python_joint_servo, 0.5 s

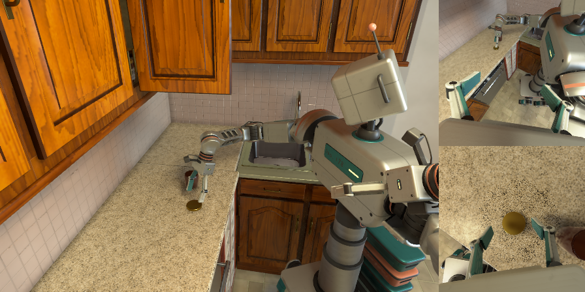R joints 52 58 -46 107 -145 103 -13, 592 -371 74, 33 11 -94, 33 -95 0, 99. L joints 91 71 -26 108 -81 128 -74, 317 316 513, 8 -76 -65, -98 5 -18, 144. Torso joints 306. Camera 762 766 932, -22 -85 -47, -97 26 -2
right.servo_j([0.913, 1.010, -0.802, 1.867, -2.538, 1.802, -0.220])
right.gripper.move(0.099)
left.servo_j([1.591, 1.244, -0.459, 1.878, -1.421, 2.233, -1.291])
left.gripper.move(0.144)
torso.move(0.306)

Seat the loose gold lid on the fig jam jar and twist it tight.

right.servo_j([0.845, 0.976, -0.813, 1.807, -2.553, 1.703, -0.218])
